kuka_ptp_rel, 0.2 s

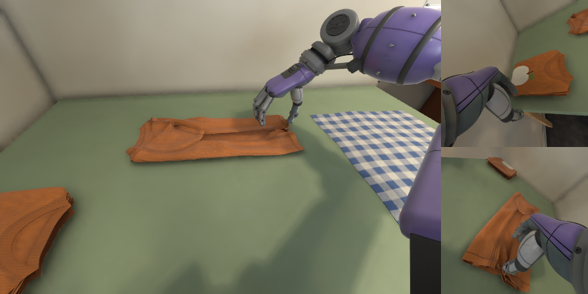R joints 101 99 -61 92 127 -73 -63, 422 -467 850, 1 1 -100, 60 80 2, 60, tips 15 9 125, 21 84 126, 4 84 126, -12 85 122. L joints 120 73 -55 139 78 -89 56, 441 215 918, 0 0 -100, -99 13 0, 35, tips 15 -22 124, 21 -72 125, 4 -72 125, -12 -73 121. Torso joints 239. Base. Head -43 40. Camera 197 -58 1130, 56 -52 -64, -68 -73 0

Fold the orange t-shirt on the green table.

R: PTP_REL {A1 -0.31, A2 0.11, A3 -0.48, A4 0.45, A5 0.12, A6 0.86, A7 -0.19}
R: GRIP(60.3)
L: GRIP(34.9)
